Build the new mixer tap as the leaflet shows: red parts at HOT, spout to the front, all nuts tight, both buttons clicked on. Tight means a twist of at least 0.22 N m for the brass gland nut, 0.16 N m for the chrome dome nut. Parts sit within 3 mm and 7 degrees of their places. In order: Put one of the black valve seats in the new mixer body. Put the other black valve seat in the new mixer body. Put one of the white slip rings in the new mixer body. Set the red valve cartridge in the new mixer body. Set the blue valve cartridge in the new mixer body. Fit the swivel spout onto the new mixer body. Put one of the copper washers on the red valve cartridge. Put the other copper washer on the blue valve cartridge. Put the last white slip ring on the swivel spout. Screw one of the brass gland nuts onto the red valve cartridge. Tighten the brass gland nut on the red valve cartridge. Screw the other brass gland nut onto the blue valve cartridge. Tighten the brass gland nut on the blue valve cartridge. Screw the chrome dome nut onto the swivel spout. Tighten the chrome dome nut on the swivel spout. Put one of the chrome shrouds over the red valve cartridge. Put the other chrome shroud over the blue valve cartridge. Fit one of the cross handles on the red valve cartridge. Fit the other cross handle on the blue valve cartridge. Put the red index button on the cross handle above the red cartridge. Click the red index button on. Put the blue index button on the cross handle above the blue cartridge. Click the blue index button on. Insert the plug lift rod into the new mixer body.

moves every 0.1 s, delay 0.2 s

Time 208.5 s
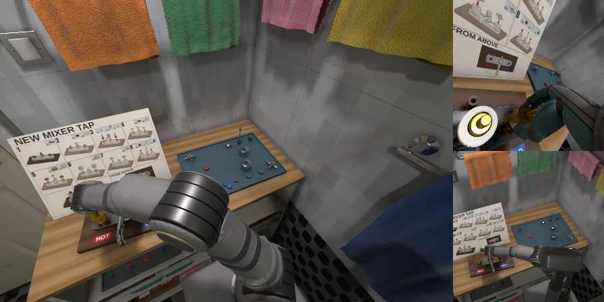C543 R434636331499600500549500587032t514517604i520562605m505562605e491556282

R501499501500472500500t500499500i500501500m500501500
R500499501500455500500i500501500m500501500
R500500501500441500500t499498500i500501500m500502500
R501500500500435500500t499498500i500502500m500502500
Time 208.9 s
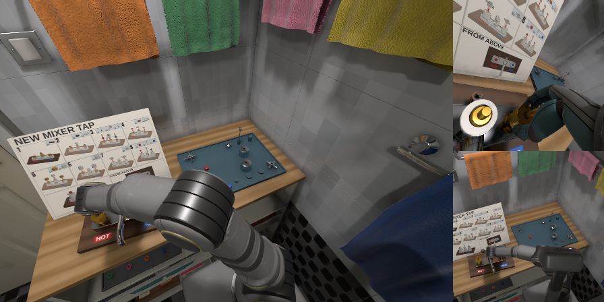C543 R434635331499600500528500596036t514515604i520563605m504563605e496553281

R501500500500435500500i500503500m500502500
R501499500500438500500t500498500i500501500
R501499500500446501500
R501498501500454501500t499499500
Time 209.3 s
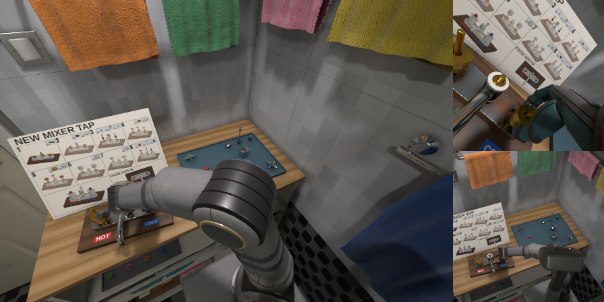C543 R434636331501600499458501591040t514513604i520566605m505565605e508548281

R500498502501461501500m501500500
R500499503501465501500
R500499502501465500500e506500514
R500500502501465500500
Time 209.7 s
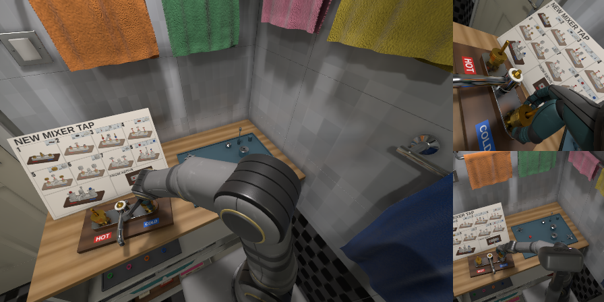C543 R434636331500600499421501562041t513512604i520565605m505566605e513547282

R500499501500463500500
R500499501500460501500
R499499501499452501500t500501500
R499498501500443501500
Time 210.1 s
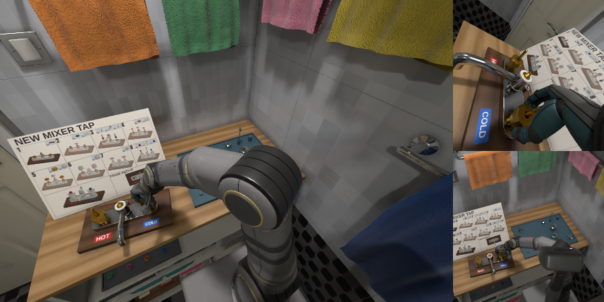C543 R434636331502600500404502527041t513512604i520565605m505566605e514548288

R499499501500436501500e494519550
R500499501500433501500
R501500501499433501500
R501500502499437501500
